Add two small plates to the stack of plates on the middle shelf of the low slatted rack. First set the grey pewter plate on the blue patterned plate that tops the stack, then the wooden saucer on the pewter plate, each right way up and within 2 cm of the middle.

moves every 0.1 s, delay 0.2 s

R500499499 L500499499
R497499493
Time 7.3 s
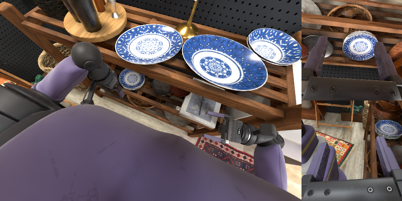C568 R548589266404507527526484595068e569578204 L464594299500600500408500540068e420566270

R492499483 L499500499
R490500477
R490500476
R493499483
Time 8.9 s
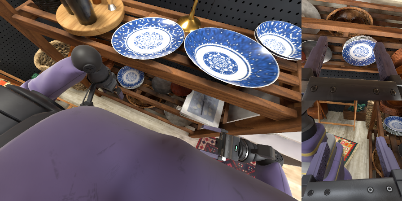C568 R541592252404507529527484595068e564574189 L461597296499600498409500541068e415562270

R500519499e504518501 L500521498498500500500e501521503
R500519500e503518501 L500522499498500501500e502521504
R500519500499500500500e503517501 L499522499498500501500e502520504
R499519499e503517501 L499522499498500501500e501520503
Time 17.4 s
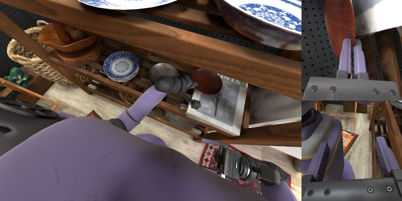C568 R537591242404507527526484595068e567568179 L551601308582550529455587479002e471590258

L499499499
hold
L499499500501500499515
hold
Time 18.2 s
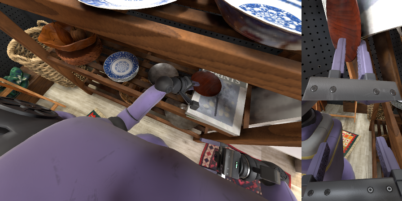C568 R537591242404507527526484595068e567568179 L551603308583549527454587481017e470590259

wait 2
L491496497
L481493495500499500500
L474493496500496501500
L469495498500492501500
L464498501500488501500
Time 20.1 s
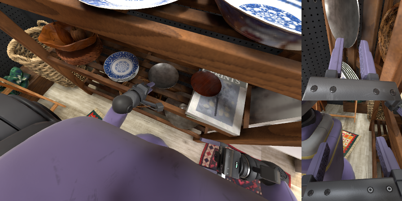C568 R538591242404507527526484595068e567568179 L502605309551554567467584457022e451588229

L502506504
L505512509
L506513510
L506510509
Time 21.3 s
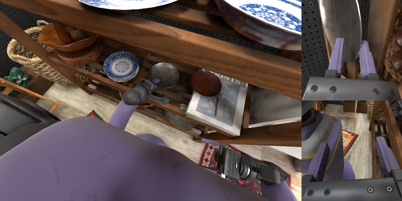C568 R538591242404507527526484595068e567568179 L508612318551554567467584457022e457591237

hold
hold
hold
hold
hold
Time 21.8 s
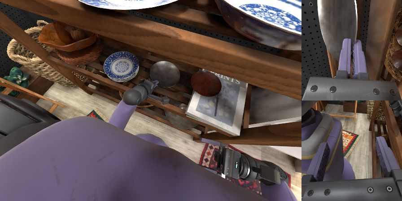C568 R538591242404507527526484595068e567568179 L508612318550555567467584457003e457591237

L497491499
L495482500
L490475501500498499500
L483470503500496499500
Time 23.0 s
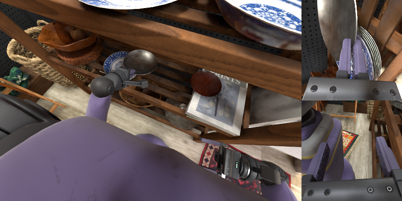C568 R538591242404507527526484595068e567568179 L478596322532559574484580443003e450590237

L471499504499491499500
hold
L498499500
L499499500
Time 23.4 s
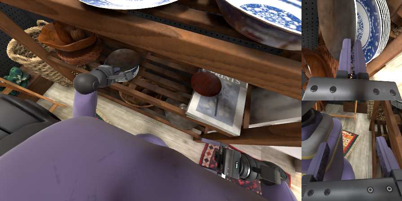C568 R538591242404507527526484595068e567568179 L463596325520562576495578437003e447589238

L498500500
L493503501501500500500
L489506501
L489508501501500501500
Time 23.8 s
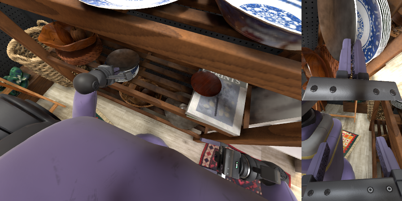C568 R538591242404507527526484595068e567568179 L463597325520562576495578438003e446589238

L491508501
L495508500
L497508499
hold
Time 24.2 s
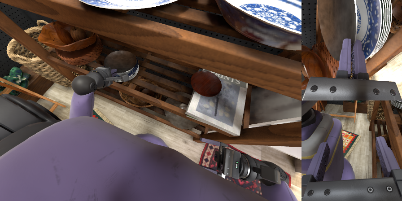C568 R538591242404507527526484595068e567568179 L459601326519562576494578438003e444588237

hold
L500499500
L500499500501501500500
hold
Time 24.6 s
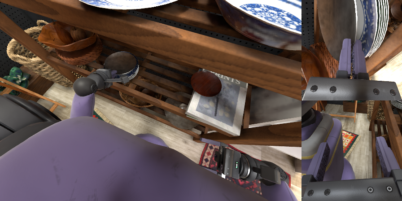C568 R538591242404507527526484595068e567568179 L458602326519562576494578438003e444588236

L499499499
L499499499500500500510
hold
L500499500
hold
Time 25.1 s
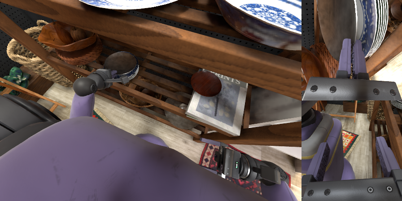C568 R538591242404507527526484595068e567568179 L458603326519562576493578438003e444588236

hold
hold
L499496496496500500500
L498492491493500501500
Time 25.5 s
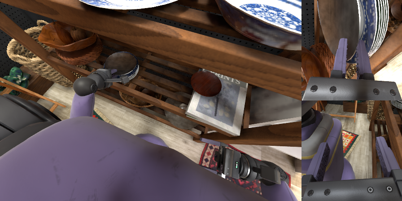C568 R538591242404507527526484595068e567568179 L458603326519562576493578438013e444588236

L498489487
L502488484499502500500
L516491486501507500500
L532495490503512499500
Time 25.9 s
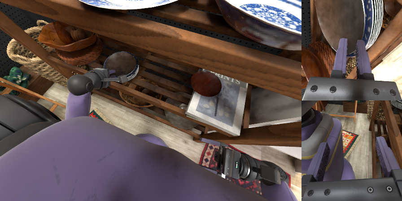C568 R538591242404507527526484595068e567568179 L458599322519567572493574433013e443587236

L542498492504515498500
L547499491504517498500
L549498491504518498500
L549498491504518498500e504503510
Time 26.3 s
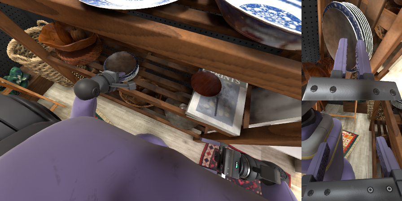C568 R538591242404507527526484595068e567568179 L473597317533563570482577439013e444587233

L549499491504518498500
L549499491503518498503
L548498491503518497500
L548498490504518497505
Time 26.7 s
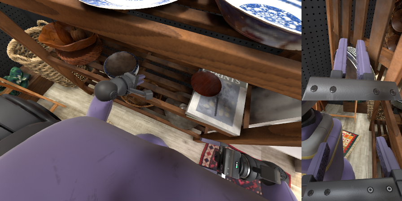C568 R538591242404507527526484595068e567568179 L494597314552559562468581450013e447589236

L548498490504518498500
L548498490504518498500
L548498490504518497500
L547498490504518497503
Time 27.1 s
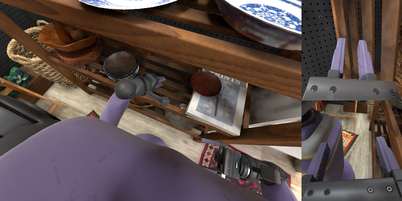C568 R538591242404507527526484595068e567568179 L516596310568554549459584464018e452591243

L547498490504518498500
L544498490504517498500
L526499493502511499500
hold
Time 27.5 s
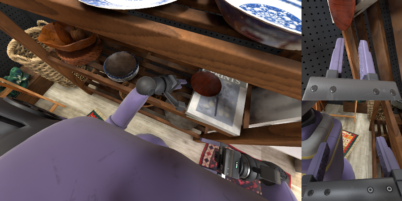C568 R538591242404507527526484595068e567568179 L537596306581549532455587481021e460592252

L500499499
hold
hold
hold
L504506502
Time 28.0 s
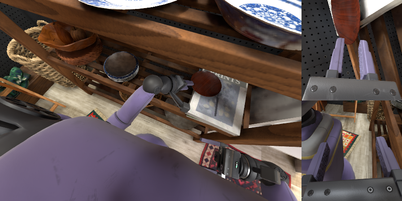C568 R538591242404507527526484595068e567568179 L541596305583549528454587485021e463591255

L509513504
L511515504
L510512504
L510507504
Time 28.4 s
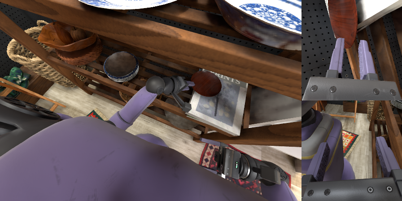C568 R538591242404507527526484595068e567568179 L544600306583549527454587485021e465591256

L510503503
L510500503
L509498503
L505499502
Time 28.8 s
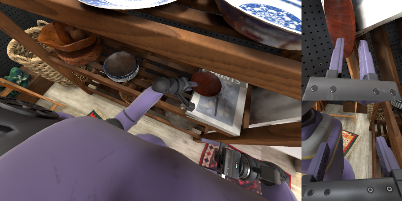C568 R538591242404507527526484595068e567568179 L549603308583548528454587485021e468590258

hold
L499499499
L499499499500500500479
hold
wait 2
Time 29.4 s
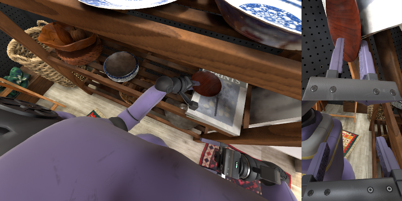C568 R537591242404507527526484595068e567568179 L551603309583549528454587485021e471590259

hold
hold
hold
hold
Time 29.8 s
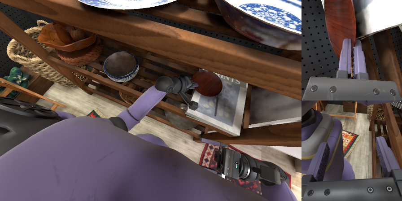C568 R537591242404507527526484595068e567568179 L551603309583549527453587485002e471590259

hold
L496491500
L491484502500498499500
L479484505500492499500
L466487508499488500500
L457492510498485501500
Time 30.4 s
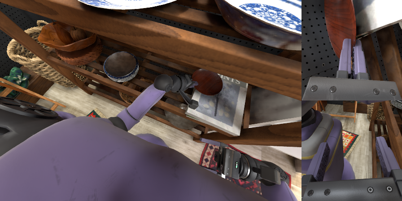C568 R537591242404507527526484595068e567568179 L550600309582549528454587484002e470590259

L453497511498484501500
L451499512499483500500
L450500512499483501500
L449500512498483501500
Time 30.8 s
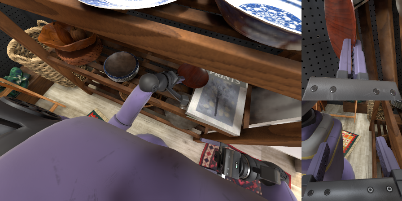C568 R537591242404507527526484595068e567568179 L532596313574551544458586472002e463592251

L449500512498483501500
L450500512499483501500
L449500511499483501500
L449500511498483501500e487497493
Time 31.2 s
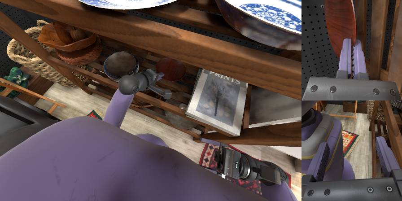C568 R538591242404507527526484595068e567568179 L510596318560553560465585460002e456591244

L449499511498483501500
L449499511499483501500
L448500511499483501500
L448500511498483501500
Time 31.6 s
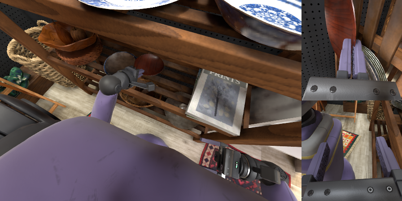C568 R538591242404507527526484595068e567568179 L488596323542556571475583449002e451590240

L452499509499484501500
L470499505500490500500
L489499502500496500500
hold
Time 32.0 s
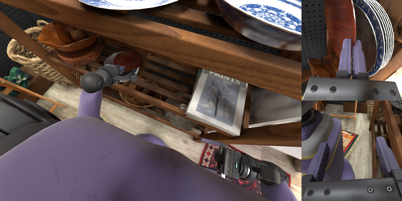C568 R538591242404507527526484595068e567568179 L467596328523559578488581443002e447589239

hold
L493503501501501500500
L487507502502501501500
L487508501501501501500
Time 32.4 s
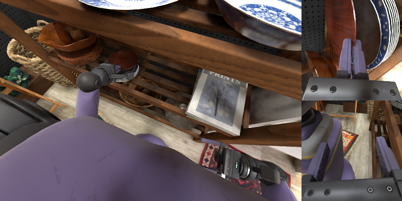C568 R538591242404507527526484595068e567568179 L464596328520559578489581442002e447590240

L490508501501501501500
L494509500
L497508499
L499504499
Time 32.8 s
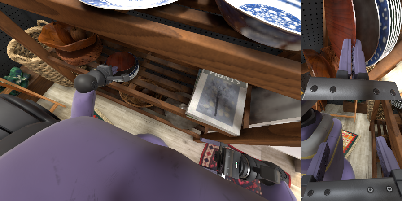C568 R538591242404507527526484595068e567568179 L459600329521558579487581443002e444588238

hold
hold
L499500500499500500511
hold
L500500500500500500500
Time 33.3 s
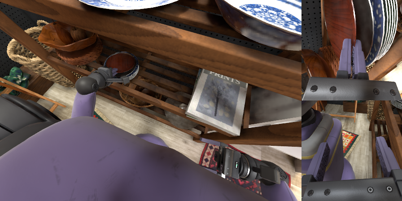C568 R538591242404507527526484595068e567568179 L458603329521558579487582444002e444588237

hold
hold
hold
hold
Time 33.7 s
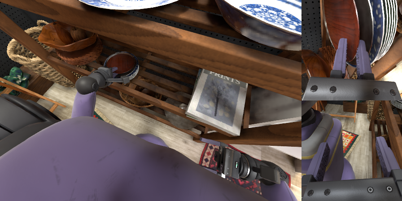C568 R538591242404507527526484595068e567568179 L458603329521558579487581443014e444588238

L498495495495500501500
L497491489490500502500
L494488485492500502500
L490486482497500501528
L484485481
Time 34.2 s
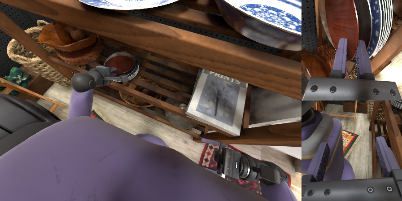C568 R538591242404507527526484595068e567568179 L458600326519565573486576436013e442588239

L478484482500500500540
L474484482500500500539
L475485483e481486485
L484490490
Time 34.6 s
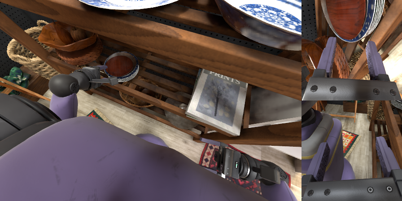C568 R538591242404507527526484595068e567568179 L450593318519566572485575435051e437585234

hold
hold
hold
hold
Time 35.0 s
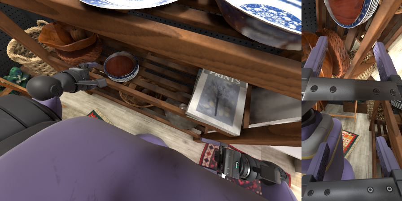C568 R538591242404507527526484595068e567568179 L445590315519566572485575435068e432581229

hold
hold
hold
hold
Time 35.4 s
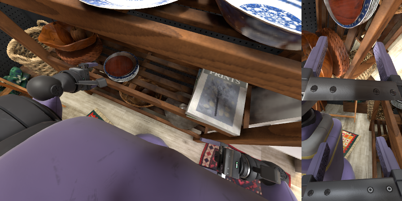C568 R538591242404507527526484595068e567568179 L445590315519566572485575435068e432581229

hold
hold
hold
hold
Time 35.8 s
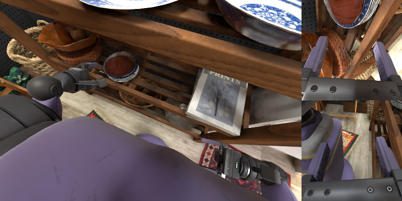C568 R538591242404507527526484595068e567568179 L445590315519566572485575435068e432581229

done
